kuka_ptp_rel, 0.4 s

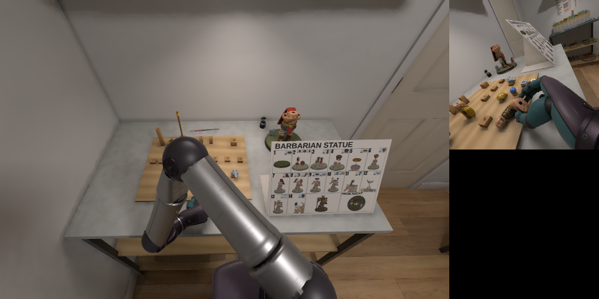R joints -44 68 25 102 99 -98 57, 412 228 37, 87 -13 -47, -7 -99 15, 27, tips 15 23 124, 24 67 125, 6 62 126, -10 40 66, -21 39 59. Torso joints 716. Base. Camera 20 154 759, 66 -2 -75, -3 -100 0

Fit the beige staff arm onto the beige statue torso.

PTP_REL {A1 0.13, A2 -0.83, A3 0.22, A4 0.50, A5 0.23, A6 -0.16, A7 -0.28}
GRIP(8.4)
SET_thumb({thumb_x 1.0, thumb_y 12.9, thumb_z -1.9})
SET_index({index_x -1.1, index_y -6.7, index_z -1.0})
SET_middle({middle_x 0.1, middle_y -2.6, middle_z -2.5})
SET_ring({ring_x 0.0, ring_y 0.0, ring_z -3.0})
SET_little({little_x 0.7, little_y 0.0, little_z -3.2})
